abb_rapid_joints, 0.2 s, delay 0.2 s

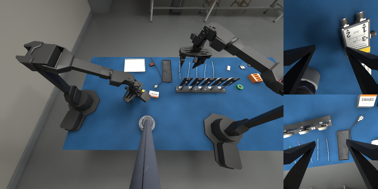R joints 46 11 77 -1 92 43, 348 -174 216, 0 -2 -100, -5 100 -2, 66. L joints 75 9 112 2 57 -40, 148 113 55, -2 -3 -100, 91 -40 -1, 66. Camera -99 12 647, 43 9 -90, 20 -98 0
T_ROB_R: MoveAbsJ [46.2,10.9,77.5,-0.8,92.4,43.0], vmax, fine, tool0;
T_ROB_R: g_MoveTo 66.0;
T_ROB_L: MoveAbsJ [75.2,9.1,112.2,2.1,57.5,-39.8], vmax, fine, tool0;
T_ROB_L: g_MoveTo 65.6;

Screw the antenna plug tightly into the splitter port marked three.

T_ROB_L: MoveAbsJ [75.7,11.2,111.1,-0.2,58.4,-37.4], vmax, fine, tool0;
